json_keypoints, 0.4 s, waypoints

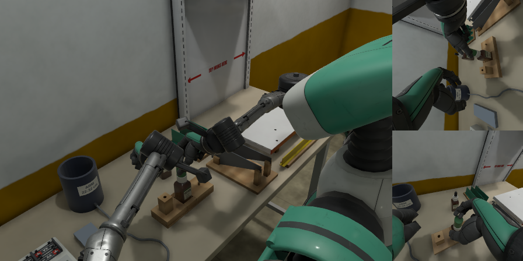R 483 -36 174, 38 32 -87, 67 -75 2, 38, tips 15 20 125, 24 73 126, 7 73 125, -10 40 66, -21 39 59. L 492 95 209, 44 23 -87, -49 87 -1, 40, tips 15 -19 124, 24 -74 125, 7 -74 125, -10 -40 66, -21 -39 59. Base. Camera 13 514 767, 50 -66 -56, -81 -58 -3
{"right": {"points": [437.1, -74.3, 277.6, 463.7, -14.3, 173.1, 502.2, -57.5, 174.1], "thumb": [14.8, 20.1, 124.8], "index": [24.0, 73.0, 125.6], "middle": [7.0, 72.8, 124.5], "ring": [-9.6, 39.9, 65.9], "little": [-21.0, 39.3, 59.3]}, "left": {"points": [439.7, 67.0, 313.0, 477.7, 121.0, 208.4, 506.6, 68.9, 209.0], "thumb": [15.0, -19.2, 124.4], "index": [23.9, -74.0, 125.4], "middle": [6.6, -73.5, 125.0], "ring": [-9.9, -40.0, 65.9], "little": [-21.1, -39.5, 59.4]}, "base": [0.0, 0.0, 0.000]}

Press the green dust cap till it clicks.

{"right": {"points": [440.3, -71.6, 257.0, 465.6, -10.4, 152.8, 504.8, -54.1, 153.1], "thumb": [14.9, 19.9, 124.9], "index": [24.0, 73.1, 125.5], "middle": [5.5, 73.8, 125.8], "ring": [-9.7, 40.1, 65.6], "little": [-21.6, 39.1, 59.6]}, "left": {"points": [440.2, 67.3, 312.8, 478.2, 121.2, 208.2, 507.0, 69.4, 208.8], "thumb": [15.2, -18.9, 124.5], "index": [23.3, -73.5, 124.8], "middle": [6.6, -73.6, 125.0], "little": [-20.7, -39.5, 59.5]}, "base": [0.0, -0.1, 0.000]}
